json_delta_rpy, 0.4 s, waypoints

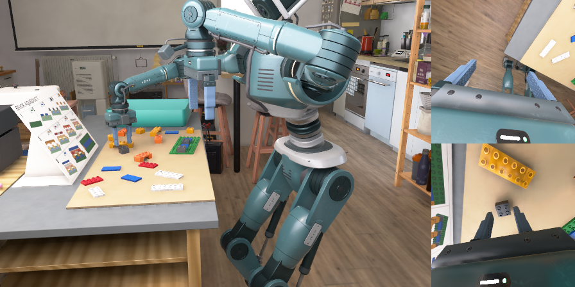R 517 -402 54, 0 1 -100, -95 -30 -1, 44. L 402 272 303, 1 -1 -100, 0 -100 1, 110. Base. Camera 671 1127 487, -32 -90 -29, -94 34 -2

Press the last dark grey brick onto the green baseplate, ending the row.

{"right": {"position": {"x": -0.4, "y": 1.0, "z": -6.9}, "rotation": {"roll": 0.0, "pitch": 0.0, "yaw": 0.4}}, "left": {"position": {"x": -0.3, "y": -0.1, "z": 0.2}}, "base": {"forward": -0.1, "left": 0.0, "turn_left": 0.0}}
